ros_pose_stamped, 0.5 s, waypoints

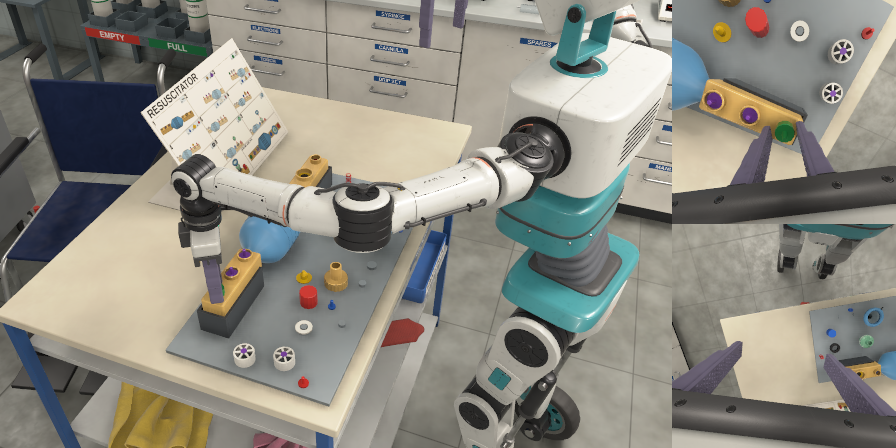R 426 -111 384, 0 0 -100, 0 100 0, 128. L 445 603 110, 0 -1 -100, -77 63 -1, 38. Base. Camera -293 1119 984, 50 -59 -64, -77 -64 -1
right_pose: {position: {x: 0.4256, y: -0.1107, z: 0.3835}, orientation: {x: 0.001, y: 1.000, z: 0.000, w: 0.001}}
right_gripper: {position: 0.1280}
left_pose: {position: {x: 0.4447, y: 0.6035, z: 0.1096}, orientation: {x: -0.428, y: 0.904, z: -0.004, w: 0.001}}
left_gripper: {position: 0.0384}
base: {forward: 0.0000, left: 0.0000, turn_left: 0.000}

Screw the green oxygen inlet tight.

right_pose: {position: {x: 0.4259, y: -0.1110, z: 0.3834}, orientation: {x: 0.001, y: 1.000, z: 0.001, w: 0.000}}
left_pose: {position: {x: 0.4446, y: 0.6038, z: 0.1097}, orientation: {x: -0.828, y: 0.560, z: 0.000, w: 0.000}}
left_gripper: {position: 0.0373}
base: {forward: -0.0006, left: 0.0001, turn_left: 0.000}
